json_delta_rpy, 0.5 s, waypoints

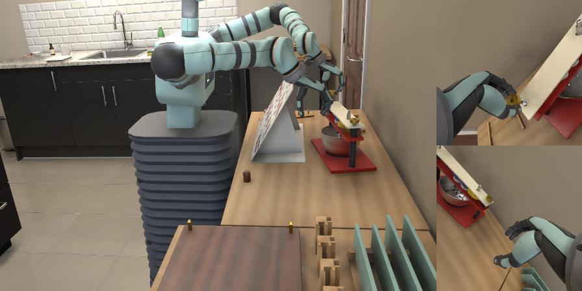R 450 -369 252, 0 0 -100, 98 20 0, 46, tips 12 10 105, 20 68 106, 5 69 105. L 543 37 204, -1 1 -100, -100 -1 1, 20, tips 13 -21 104, 20 -53 106, 5 -54 106. Base. Camera 391 -1502 605, -17 91 -36, 98 16 -7

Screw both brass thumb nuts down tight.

{"right": {"position": {"x": 0.2, "y": -0.1, "z": -0.2}, "rotation": {"roll": 0.5, "pitch": -0.2, "yaw": 0.0}, "grip": 0.58, "thumb": {"thumb_x": 0.1, "thumb_y": -0.2, "thumb_z": 0.0}, "index": {"index_x": 0.0, "index_y": 0.2, "index_z": 0.0}, "middle": {"middle_x": 0.0, "middle_y": -0.7, "middle_z": 0.0}}, "left": {"position": {"x": 1.3, "y": -3.1, "z": -18.9}, "rotation": {"roll": -0.1, "pitch": 0.3, "yaw": 0.0}, "grip": 0.08, "thumb": {"thumb_x": 1.4, "thumb_y": -11.3, "thumb_z": -2.7}, "index": {"index_x": -1.1, "index_y": 5.7, "index_z": -2.0}, "middle": {"middle_x": 0.8, "middle_y": 4.8, "middle_z": -1.6}}, "base": {"forward": 0.0, "left": 0.1, "turn_left": 0.0}}
